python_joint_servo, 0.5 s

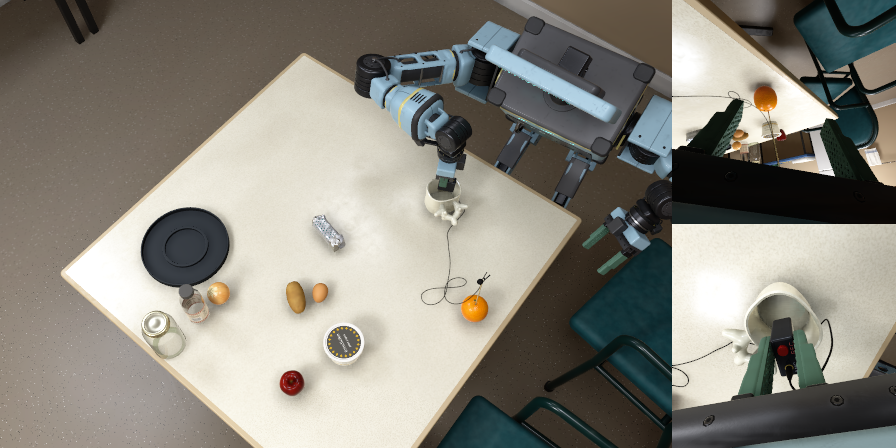R joints 138 45 -84 124 -76 97 149, 420 -173 129, -1 0 -100, -93 -36 1, 21. L joints 104 75 -37 138 -95 80 8, 464 270 210, 60 -30 -74, 70 64 31, 80. Torso joints 247. Base. Camera 1403 190 1680, -39 -30 -87, -57 82 -3
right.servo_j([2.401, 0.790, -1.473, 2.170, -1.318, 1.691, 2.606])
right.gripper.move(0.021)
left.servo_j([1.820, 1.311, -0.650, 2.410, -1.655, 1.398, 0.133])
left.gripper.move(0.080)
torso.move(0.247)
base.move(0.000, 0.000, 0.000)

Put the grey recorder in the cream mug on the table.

right.servo_j([2.287, 0.807, -1.535, 2.213, -1.467, 1.612, 2.614])
right.gripper.move(0.000)
